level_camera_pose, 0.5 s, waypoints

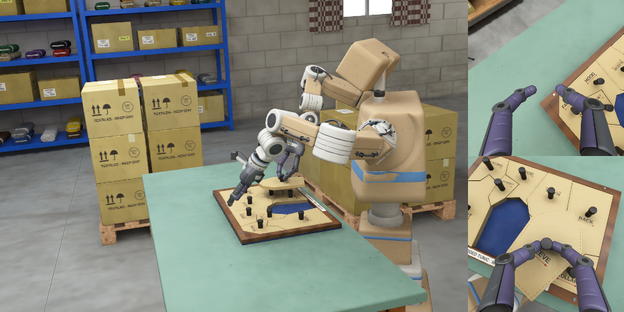R 148 597 1741, -47 82 -32, -56 0 83, 12, tips 0 -14 145, 0 14 146. L -35 545 1398, -51 82 26, 44 -1 90, 31, tips 0 24 146, 0 -23 147. Base. Camera 1508, -2 28 96, 100 7 0
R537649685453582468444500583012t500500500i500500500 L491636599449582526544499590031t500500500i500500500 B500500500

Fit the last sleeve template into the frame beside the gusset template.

R540649657464582456423501564000t500507497i500488495 L490636598448582523541500591031t500501500
